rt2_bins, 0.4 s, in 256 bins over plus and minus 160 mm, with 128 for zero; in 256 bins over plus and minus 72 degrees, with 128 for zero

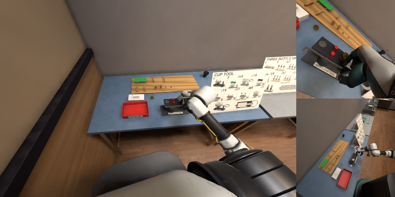R 392 -345 130, 0 -1 -100, 99 -17 0, 18, tips 15 21 124, 17 63 123, 6 43 74, -10 40 66, -21 39 59. Base. Head -15 50. Camera 62 -22 663, 62 -17 -77, -26 -97 0

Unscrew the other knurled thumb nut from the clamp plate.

0 157 133 129 128 128 125 199 128 128 128 126 131 129 128 128 128 128 128 128 128 128 128 128 127 128 128 128
